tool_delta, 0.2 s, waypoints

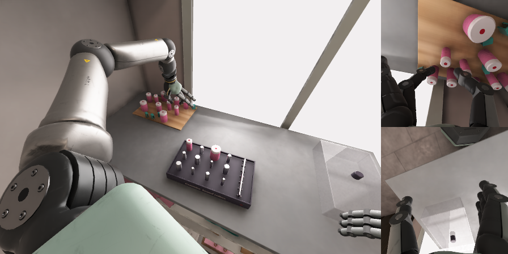R 451 440 58, 0 100 0, -76 0 65, 126, tips 0 -75 145, 23 74 147, 0 74 147, -23 74 147. L -84 488 716, 8 98 20, -96 3 26, 36, tips 0 28 145, 23 -102 129, 0 -26 146, -23 -103 129. Base. Head 40 44. Camera 589, 0 69 72, 100 0 0

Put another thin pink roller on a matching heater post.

R500499500500500500500 L505501514500500500501t500500500i500499500m500500500r500500500 B500500500 E497501
